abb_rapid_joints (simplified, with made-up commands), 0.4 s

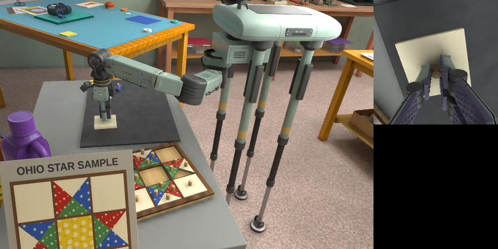R joints -61 102 82 94 77 97 -22, 738 116 93, 0 -1 -100, -23 -97 1, 10. Torso joints 571. Base. Camera 716 1226 750, -24 -81 -53, -97 24 7
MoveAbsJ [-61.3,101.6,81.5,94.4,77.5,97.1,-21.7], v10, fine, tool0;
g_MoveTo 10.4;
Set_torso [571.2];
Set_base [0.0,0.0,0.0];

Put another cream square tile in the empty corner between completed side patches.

MoveAbsJ [-70.5,100.6,81.4,91.3,78.9,98.0,-14.0], v300, fine, tool0;
g_MoveTo 0.2;
Set_base [-0.2,0.2,0.0];
